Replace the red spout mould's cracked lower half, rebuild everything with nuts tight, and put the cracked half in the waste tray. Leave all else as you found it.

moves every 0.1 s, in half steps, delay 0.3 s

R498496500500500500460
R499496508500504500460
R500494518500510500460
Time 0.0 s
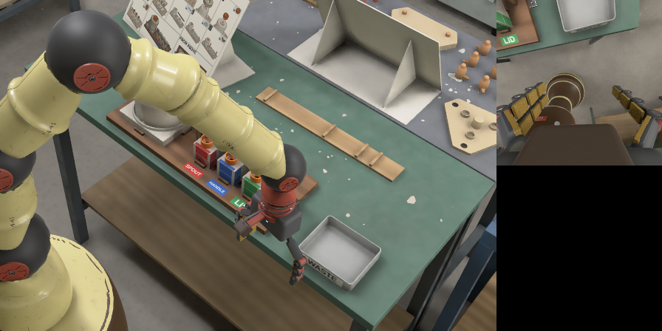C548 R530790452500600500565500424132e457648435

R506490541500524500500
R511486566500538500500
R515486586500550500460
R514486598502556500460
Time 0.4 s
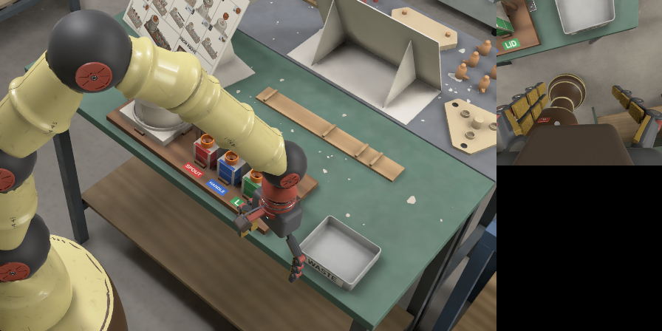C548 R531789458500600500555500416123e457649437

R515488602502558500460
R515492602502560500460
R518498600502562500460
R518506600502562498460
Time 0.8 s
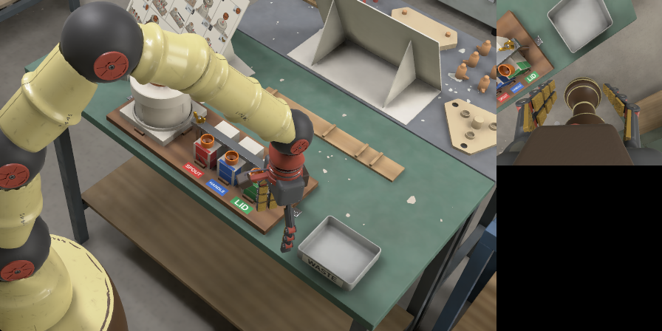C548 R535787477500600499521499402092e461651445

R516512600502562498460
R514516600502564500467
R514516594502562500500
R515516588502556498500
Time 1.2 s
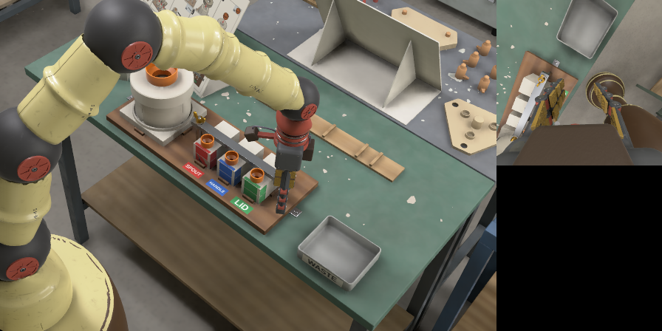C548 R539789498500600499476499403056e467656456

R511514568502544498500
R506512541502528498500
R502506516502514500500
hold
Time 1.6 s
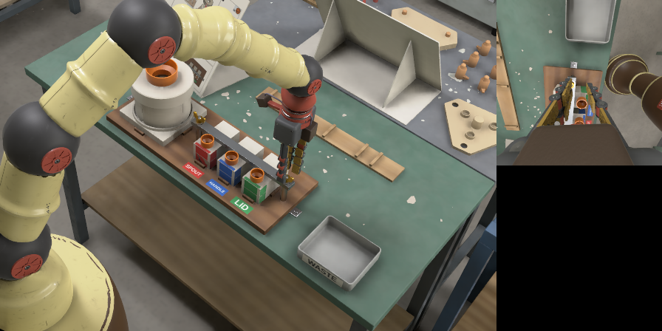C548 R542793517500600499439499421032e472664467

R500496498
hold
hold
hold
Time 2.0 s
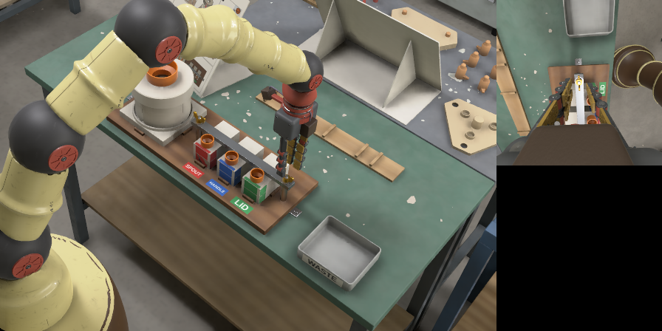C548 R543794520500600499434499425032e473665468

R500496498
R500494496
hold
R498494496
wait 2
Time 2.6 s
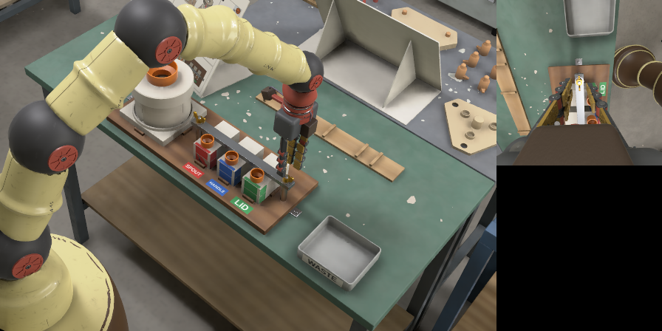C548 R543794520500600500435500424032e473665468

R500506498502500498500
R500516498
R498524496
R498524498
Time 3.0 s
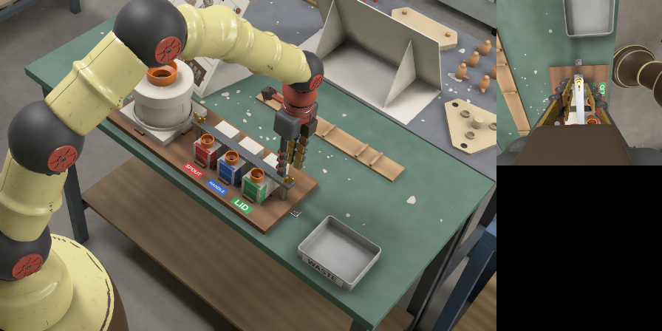C548 R543793520500600500435500424032e473665468

R498524498
R500518498
R498508496
hold
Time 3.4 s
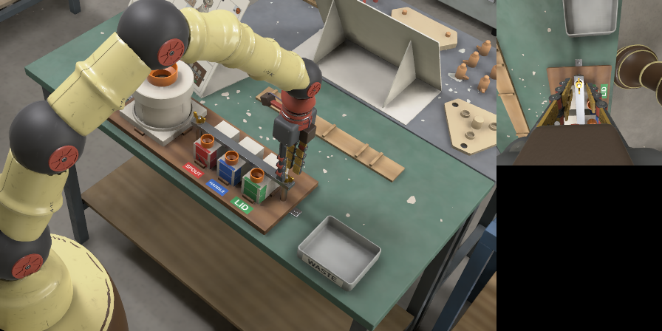C548 R543799520500600501435501424032e475667469

R498496498
R500496498500500498476
R500498498
hold
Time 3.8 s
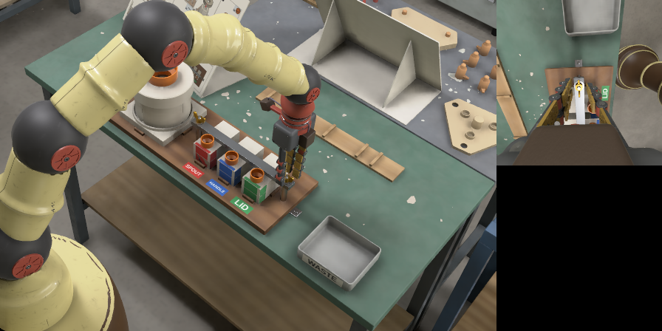C548 R543801519500600501435501424032e475668470

hold
hold
hold
hold
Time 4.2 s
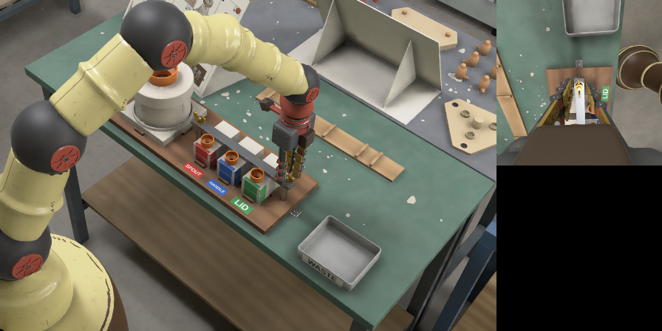C548 R543801519501600500435501424019e475668470

hold
hold
hold
R500496500500494500500
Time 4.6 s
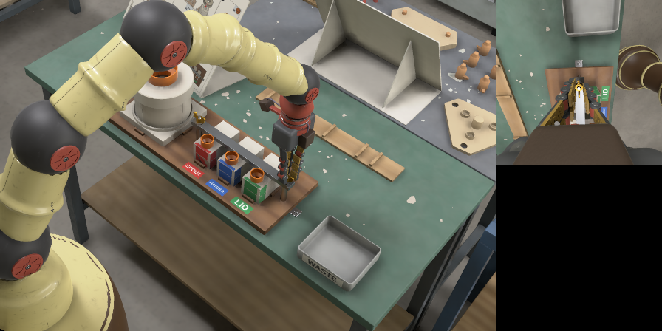C548 R543801519501600500435501424014e475668470

R500496500500458500500
R500496500500416500500
R500496500500396500500
R498496500500392500500
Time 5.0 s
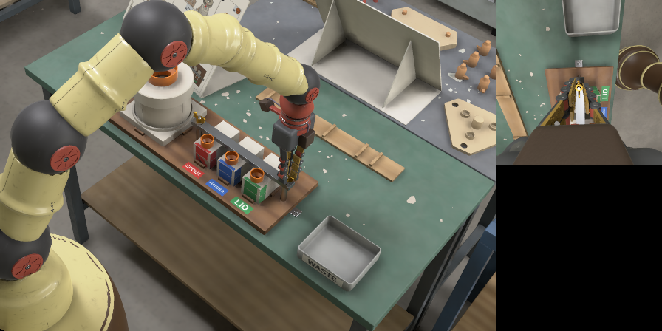C548 R543801519501600500444501417014e475668470

R498496500500392498500
R498496500500392498500
R498496500500392500500
R498496500500400500514
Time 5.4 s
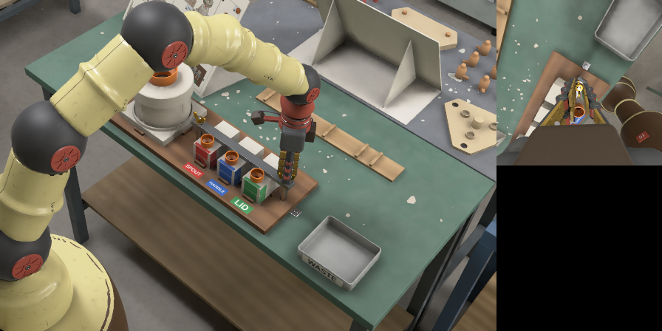C548 R543801519501600500508500400014e475668470

R498496500500436500511
R498496500500474500500
hold
R498498498
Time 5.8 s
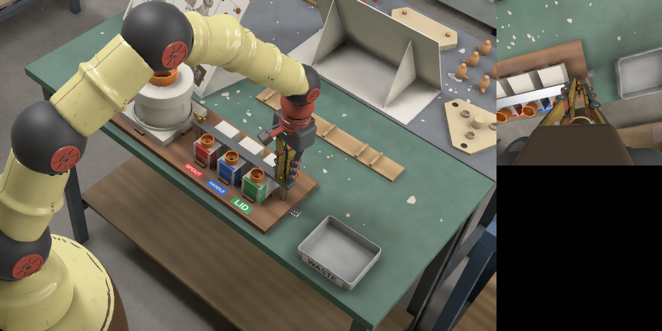C548 R543801519501600501574500433015e475668470

hold
hold
hold
R498472498
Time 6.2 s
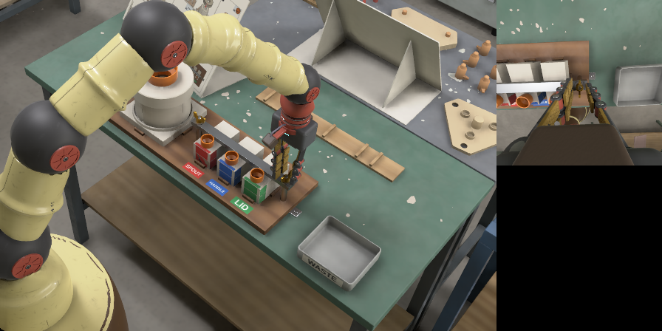C548 R543801520501600501576500435025e475668470

R503450494500500500475
R525458474
R543488456
R536518466
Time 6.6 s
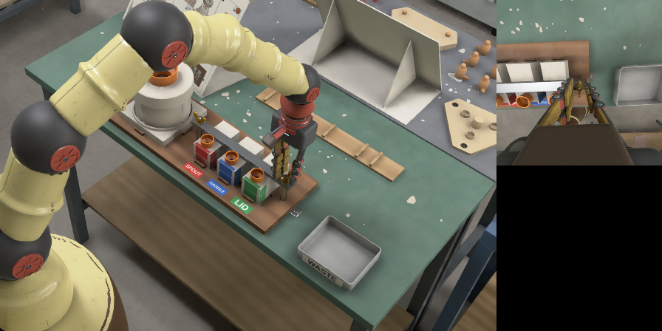C548 R543798520501600501576500435024e473666468

R519532492
R519526532
R526510563
R491502567
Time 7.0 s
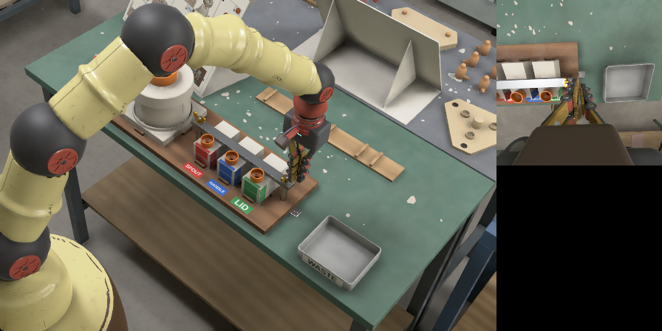C548 R550799514500600501576500435000e478668467

R446500551
R416494515
R412494479
R436494439
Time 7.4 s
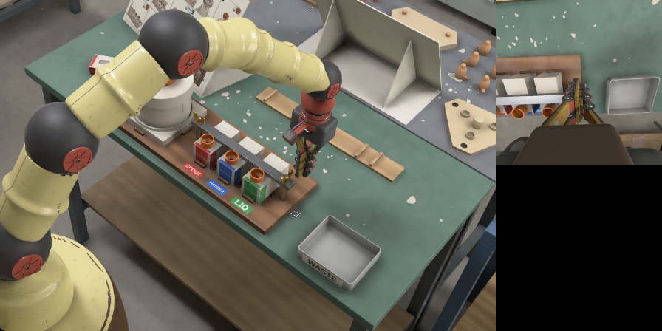C548 R551801525500600500576500435000e478672473

R472496419
R517498419
R550498441
R561498490
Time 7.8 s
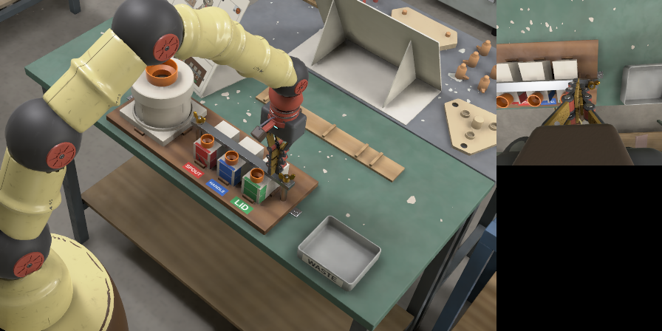C548 R535800519502600501576499435000e470664467

R558498538
R554496562
R547496565
R504496557
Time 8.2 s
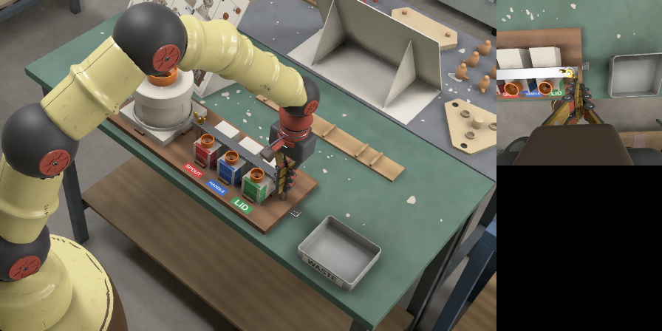C548 R545800512500600501576501435000e477668467

R457494546
R422494516
R411494483
R434496443
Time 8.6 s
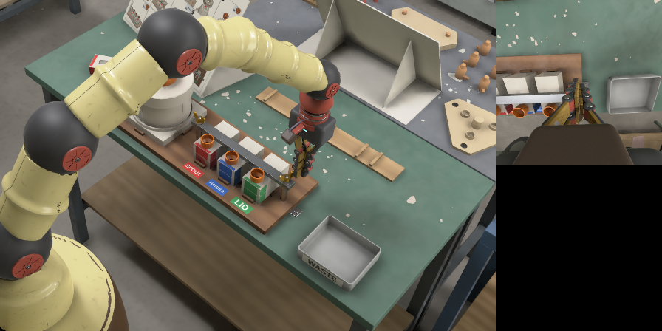C548 R551800525500600500576500435000e478672473

R470496418
R517498417
R549498439
R559498492
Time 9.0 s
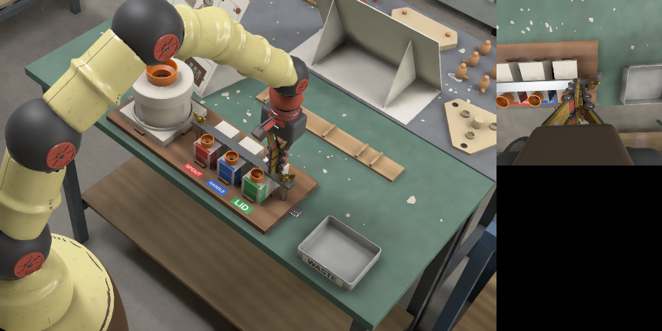C548 R536800520502600501576499435000e470664467

R558498538
R554496564
R545496565
R504496557
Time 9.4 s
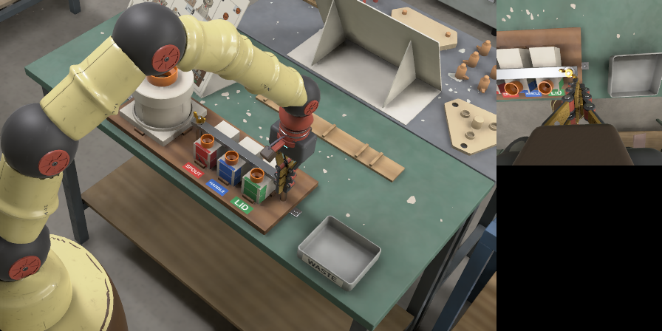C548 R546800513500600501576501435000e476668467

R457494546
R422494518
R411494483
R434496443
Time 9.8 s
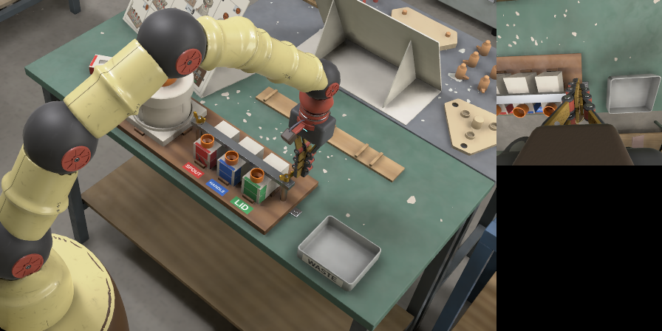C548 R549800526500600500576500435000e478672473

R470496418
R517498417
R549498439
R559498492
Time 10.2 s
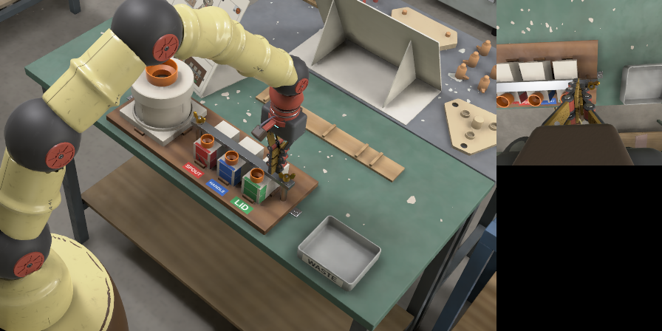C548 R535799517502600501576499435000e470664467

R556498538
R554496564
R545494567
R502496559
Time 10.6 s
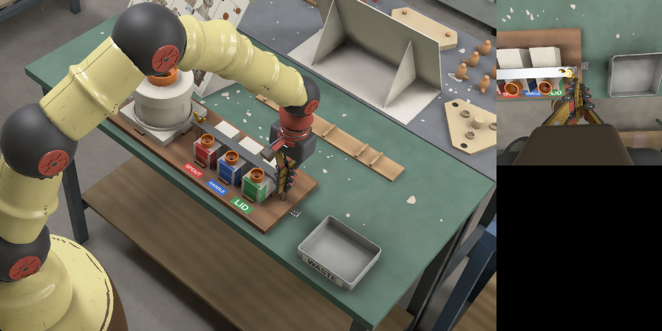C548 R545800512500600501576501435000e476668467

R457494546
R424494514
R419490485
R446474476
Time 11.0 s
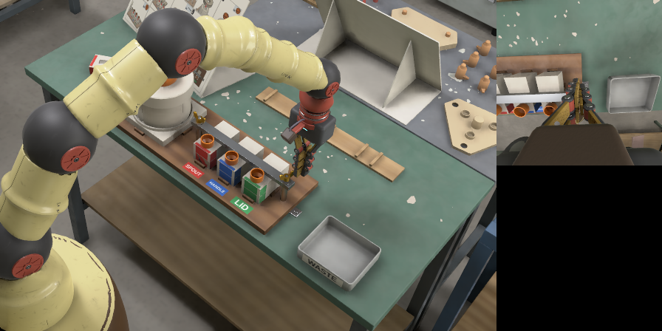C548 R551800525500600500576500435000e478672473

R486456482502502500532
R520464478500512502500
R537486472500524502500
R527500477500532502500
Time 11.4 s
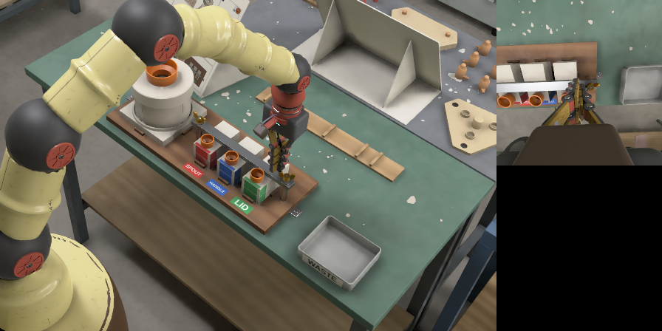C548 R537796524502600501576499435000e470664469

R509498489500534500500
R496494496500522500500
hold
hold
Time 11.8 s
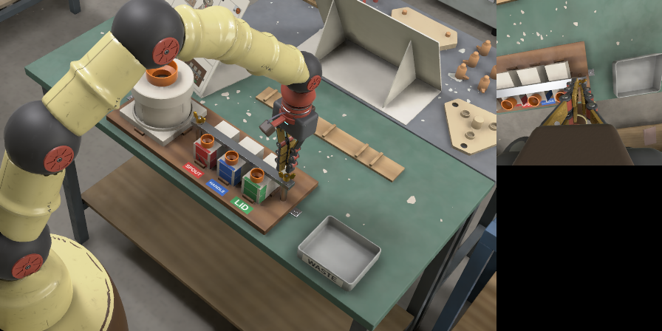C548 R543794519500600501563500422013e472665468

hold
R500500498500516500500
R500500498500534500500
R498502498500556500500
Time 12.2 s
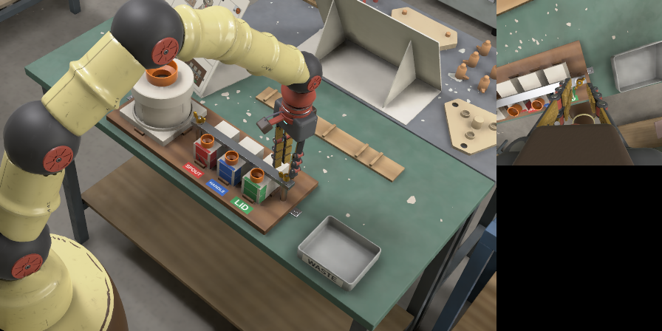C548 R543793519501600501557500418032e472665468

R498504498500570500500
R498512498500558500500
R498518498500536500500
R498522496500516500500
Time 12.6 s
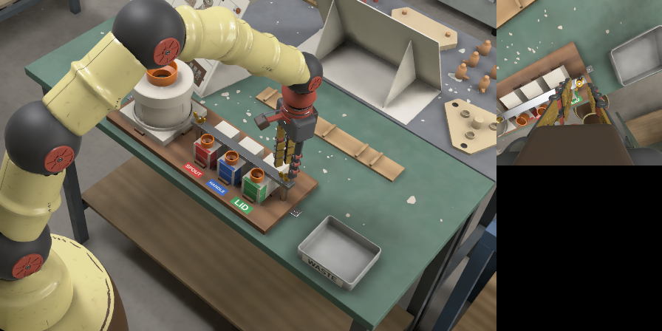C548 R543794519501600500530500405032e473665468

R498522496502504500476
R500514498
hold
hold
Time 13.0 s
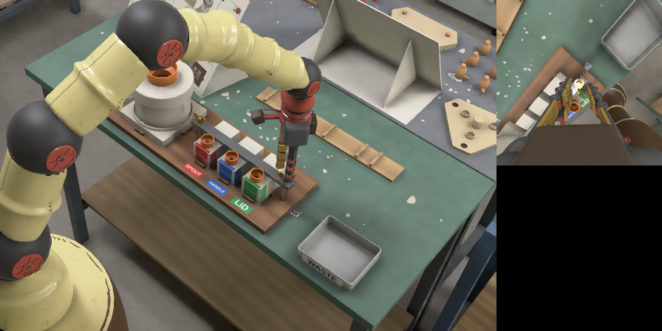C548 R543799519500600500507500400032e474667469

hold
hold
hold
hold
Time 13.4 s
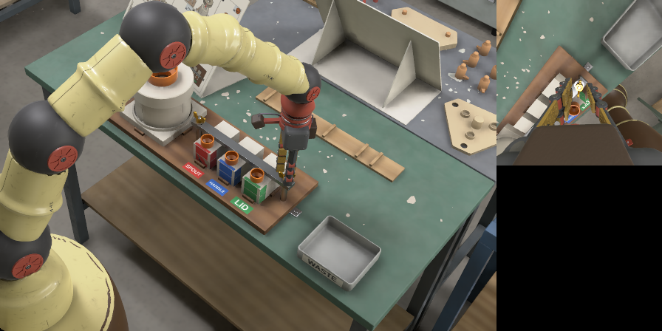C548 R543800519500600501507501400026e475668469

hold
hold
R498496498500492498500
R498496498500452498500
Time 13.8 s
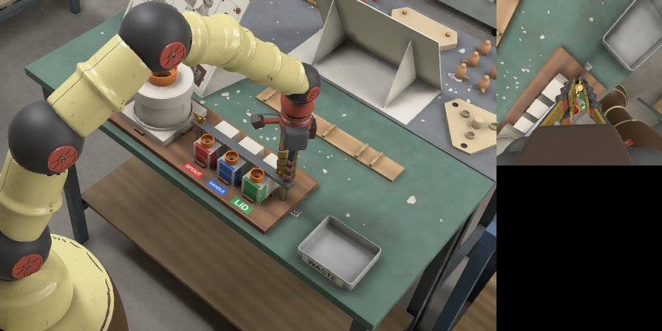C548 R543800519500600501507501400015e475668469

R498496498500410500500
R498496498498388500500
R498496498498384500500
R498496498500382500500
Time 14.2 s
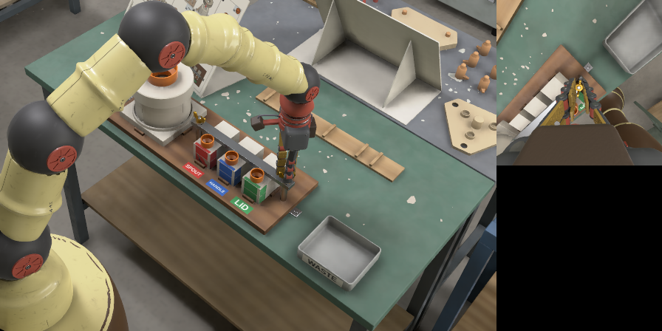C548 R543800519501600501530500405014e474668469

R498496498500382500500
R496496498500384500500
R496496498500384500500
R496496498500382498500
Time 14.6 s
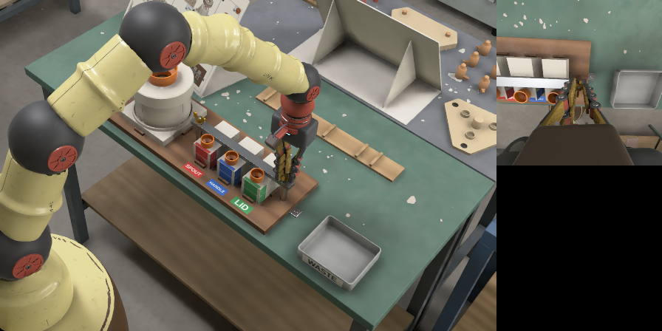C548 R543800519501600501596499471014e474668469

R496496498498382498500
R496496498498384500500
R496496498498384500500
R496494498500382500500
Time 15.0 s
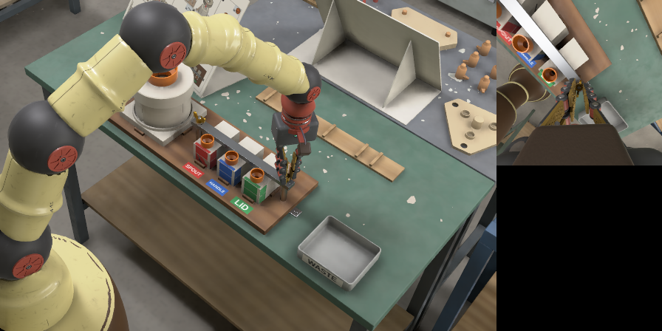C548 R543800519501600501590498544014e474668469

R496494496498390500500
R496486496498430500500
R496484498
R498486498
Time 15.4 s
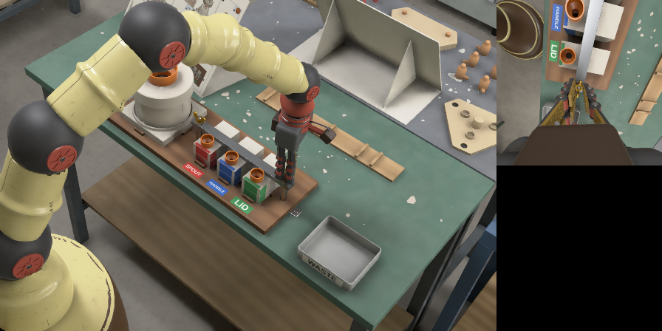C548 R543800519501600501517499599014e474667469

hold
R498496496
hold
R498496496
